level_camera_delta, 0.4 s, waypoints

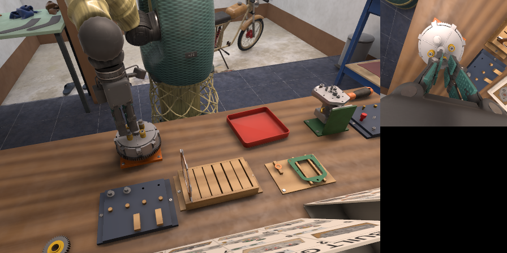R -187 407 491, 1 100 1, 46 0 -89, 15. Base. Camera 529, -3 65 76, 100 4 0

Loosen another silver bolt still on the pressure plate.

R500507500501590501500 B500500500
